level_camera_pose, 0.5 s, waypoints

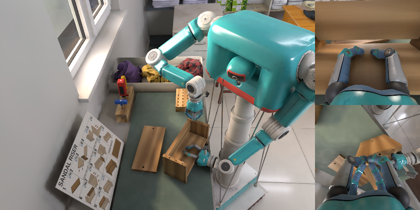R 129 906 870, 0 100 1, -10 1 -100, 8, tips 0 -10 123, 10 0 123, 0 11 123, -12 0 122. L 78 1032 747, -86 6 50, 32 -69 64, 19, tips 0 18 121, 19 0 123, 0 -14 122, -13 0 122. Base. Camera 1090, -5 68 73, 100 7 0
R532727468500600501490501400008t500500500i500500500m500500500r500500500 L519758437414506550532431564019t500500500i500500500m500500500r500500500 B500500500

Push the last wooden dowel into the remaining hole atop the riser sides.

R532724468500600500491500400012t500498500i504500501m500501500r499500501 L519757437414506550532430564004t500472481i458498462m499541458r539498461 B499500500
